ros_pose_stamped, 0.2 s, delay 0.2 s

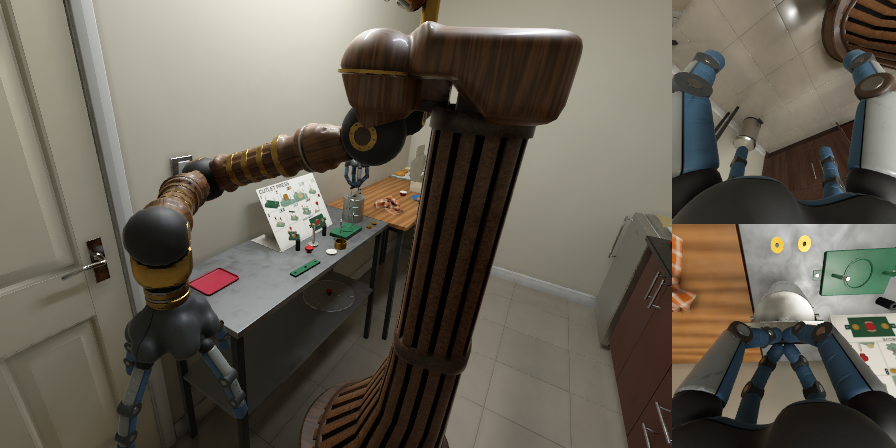R 379 -826 210, 0 -1 -100, 88 48 0, 11, tips 0 -16 177, 14 -4 175, -3 14 176, -15 3 176. L 289 587 239, 0 0 -100, 0 -100 0, 195, tips 0 110 179, 110 0 179, 0 -110 179, -110 0 179. Base. Camera -57 900 731, 27 -88 -40, -94 -32 6
right_pose: {position: {x: 0.3795, y: -0.8258, z: 0.2097}, orientation: {x: 0.508, y: 0.861, z: -0.004, w: 0.005}}
right_gripper: {position: 0.0105}
right_thumb: {thumb_x: 0.0000, thumb_y: -0.0164, thumb_z: 0.1768}
right_index: {index_x: 0.0137, index_y: -0.0035, index_z: 0.1753}
right_middle: {middle_x: -0.0032, middle_y: 0.0138, middle_z: 0.1757}
right_ring: {ring_x: -0.0153, ring_y: 0.0027, ring_z: 0.1757}
left_pose: {position: {x: 0.2895, y: 0.5865, z: 0.2393}, orientation: {x: -1.000, y: 0.000, z: 0.001, w: 0.000}}
left_gripper: {position: 0.1954}
left_thumb: {thumb_x: 0.0000, thumb_y: 0.1097, thumb_z: 0.1788}
left_index: {index_x: 0.1098, index_y: 0.0000, index_z: 0.1788}
left_middle: {middle_x: 0.0000, middle_y: -0.1098, middle_z: 0.1788}
left_ring: {ring_x: -0.1098, ring_y: 0.0000, ring_z: 0.1788}
base: {forward: 0.0000, left: 0.0000, turn_left: 0.000}

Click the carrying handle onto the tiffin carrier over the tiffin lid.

right_pose: {position: {x: 0.3796, y: -0.8252, z: 0.2148}, orientation: {x: 0.508, y: 0.861, z: 0.003, w: 0.002}}
right_gripper: {position: 0.0000}
right_thumb: {thumb_x: 0.0000, thumb_y: -0.0051, thumb_z: 0.1708}
right_index: {index_x: -0.0014, index_y: 0.0005, index_z: 0.1662}
right_middle: {middle_x: 0.0000, middle_y: -0.0029, middle_z: 0.1656}
right_ring: {ring_x: 0.0007, ring_y: 0.0001, ring_z: 0.1662}
left_pose: {position: {x: 0.2894, y: 0.5855, z: 0.2406}, orientation: {x: -1.000, y: 0.000, z: 0.001, w: 0.001}}
base: {forward: 0.0001, left: -0.0002, turn_left: 0.000}
